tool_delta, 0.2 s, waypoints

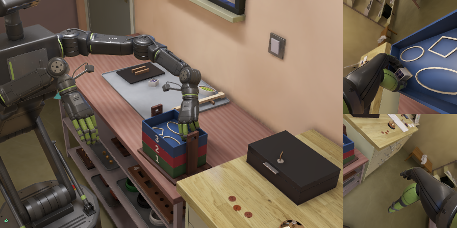R -276 834 1209, 0 100 0, 65 0 -76, 96, tips 15 -12 123, 21 106 124, 4 106 125, -13 107 122, -28 104 102. L 76 971 1379, 27 96 -10, 35 0 94, 39, tips 15 -21 125, 24 -74 125, 6 -74 125, -10 -43 56, -22 -41 51. Base. Camera 1108, 0 54 84, 100 0 0

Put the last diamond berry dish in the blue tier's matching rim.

R500500500 L500500499500500500501t500501500i500501500m500500500r500503506l501502504 B500500500
